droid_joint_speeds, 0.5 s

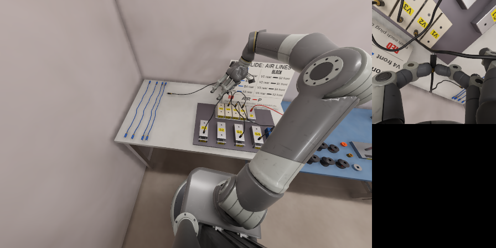R joints 27 35 40 83 -35 84 -148, 651 52 1010, -5 20 -98, -70 69 18, 4, tips 0 -16 159, 30 95 176, 0 11 161, -30 94 176. Torso joints 691. Base. Head 13 57. Camera 8 172 1547, 53 12 -84, 22 -98 0

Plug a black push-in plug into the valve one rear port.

[0.57, 0.05, 0.34, 0.60, 0.67, -1.10, -0.17, 1.00, 0.000, 0.000, 0.000, 0.000, 0.000, 0.000, 0.000, 0.000, 0.000, 0.000, 0.000, 0.000, 0.000, 0.000, 0.000, 0.000, 0.00, 0.00]
